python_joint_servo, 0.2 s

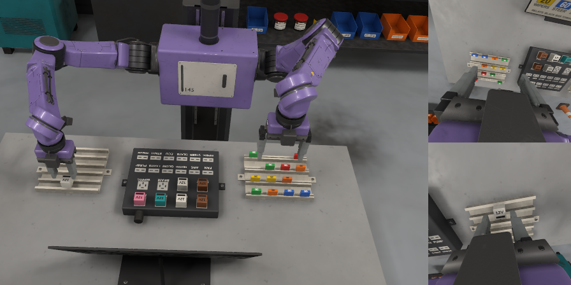R joints 132 65 54 92 -37 -112 57, 511 -403 76, 0 1 -100, 2 -100 -1, 46. L joints 148 19 39 66 6 -118 64, 548 203 257, 0 0 -100, 0 -100 0, 94. Torso joints 627. Base. Camera 1230 15 1030, -68 2 -74, -3 100 5
right.servo_j([2.299, 1.136, 0.935, 1.598, -0.641, -1.957, 0.992])
right.gripper.move(0.046)
left.servo_j([2.576, 0.332, 0.677, 1.146, 0.112, -2.065, 1.117])
left.gripper.move(0.094)
torso.move(0.627)
base.move(0.000, 0.000, 0.000)

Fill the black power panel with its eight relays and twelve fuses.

right.servo_j([2.286, 1.143, 0.928, 1.607, -0.668, -1.931, 0.982])
left.servo_j([2.577, 0.332, 0.677, 1.147, 0.111, -2.064, 1.117])
